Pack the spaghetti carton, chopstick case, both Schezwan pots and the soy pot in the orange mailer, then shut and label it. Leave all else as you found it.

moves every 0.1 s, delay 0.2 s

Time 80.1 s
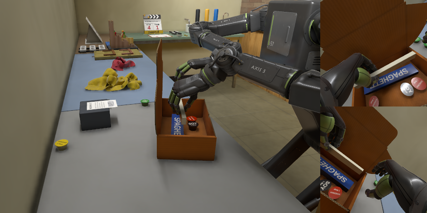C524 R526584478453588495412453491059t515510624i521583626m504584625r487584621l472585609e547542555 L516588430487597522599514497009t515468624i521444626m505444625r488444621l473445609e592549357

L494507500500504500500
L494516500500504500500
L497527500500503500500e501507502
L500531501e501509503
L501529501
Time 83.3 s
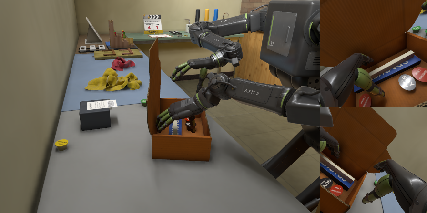C524 R526584478453588495412453491096t515489623i521604625m504605625r487605622l472602603e547542555 L513605430489597522599513492096t515510624i521397625m503392625r487396622l472397603e593555359

L517454502499502498500m500503500
R501499500 L520451503498503497500
R501498492500499503500 L520450504498504497500m500503501e497475494
R500497482499498506500 L518449505498504498500
R499496468498497510500 L514448506498503499500
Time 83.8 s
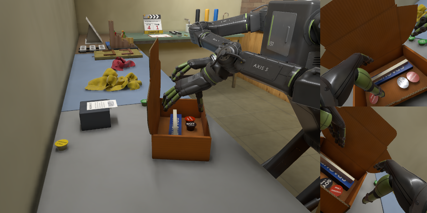C524 R526584477453588495413452491096t515489623i521604625m504605625r487605622l472602603e547543554 L520581431492598520599511489096t515511624i521397625m504394625r487396622l472397603e592543355

R498495457498496514500e495506456 L509447507498502499500
R497494450498495517500e496502450 L503446509497501500500
R496493448497495517500 L498446509496500501500
R493493450496494517500e505515462 L494446511496499501500
R490494456496494516500e510526474 L491448512496497501500
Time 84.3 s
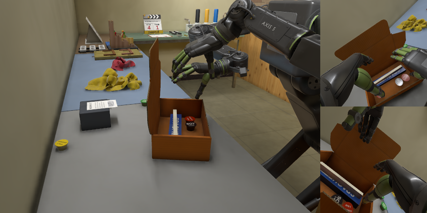C524 R524581458436576489425435487096t515489623i521604625m504605625r487605622l472602603e545545537 L525556433494598517598509485096t515511624i521397625m504396626r487396622l472397603e586534356

R489495468496495513500e509521483 L488452512495496501500
R490496480497496509500e506512490 L483459512494496500500
R494498491498498505500e503506496 L477475511494496497500
L473492509494495495500
L476503507495496495500
